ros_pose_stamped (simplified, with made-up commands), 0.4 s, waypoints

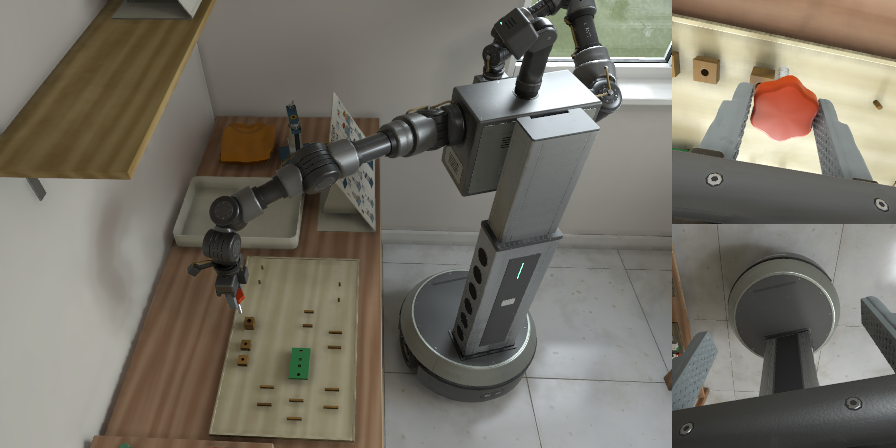R 377 -87 995, 0 0 -100, 0 -100 0, 110. L -171 865 924, 0 1 -100, 95 -31 0, 46. Base. Camera -1020 764 2063, 67 -14 -73, -23 -97 -2
right_pose: {position: {x: 0.3773, y: -0.0866, z: 0.9954}, orientation: {x: 1.000, y: 0.000, z: 0.000, w: 0.001}}
right_gripper: {position: 0.1100}
left_pose: {position: {x: -0.1708, y: 0.8654, z: 0.9237}, orientation: {x: -0.810, y: -0.587, z: -0.001, w: 0.003}}
left_gripper: {position: 0.0462}
base: {forward: 0.0000, left: 0.0000, turn_left: 0.000}

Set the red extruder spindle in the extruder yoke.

right_pose: {position: {x: 0.3778, y: -0.0870, z: 0.9952}, orientation: {x: 1.000, y: 0.000, z: 0.000, w: 0.000}}
left_pose: {position: {x: -0.0814, y: 0.8281, z: 1.0035}, orientation: {x: -0.661, y: -0.750, z: -0.003, w: 0.001}}
left_gripper: {position: 0.0402}
base: {forward: -0.0001, left: 0.0000, turn_left: 0.000}
